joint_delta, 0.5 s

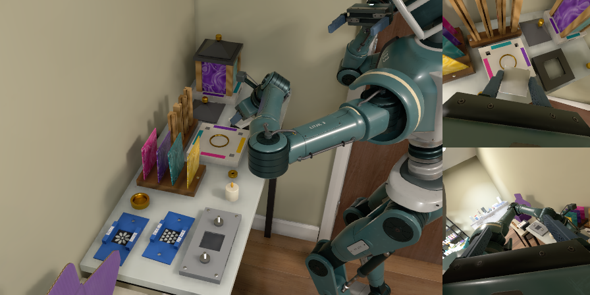R joints 53 -8 -24 144 -113 86 34, 219 77 440, 0 100 -7, 97 -1 -25, 110. L joints 86 73 -91 135 -126 66 62, 442 244 149, 59 -9 -80, -14 -99 2, 54. Torso joints 415. Base. Camera -253 1165 974, 50 -59 -63, -76 -65 0

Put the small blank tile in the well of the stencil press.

R501500500500500501501500 L459780514535531414404490 B500500500
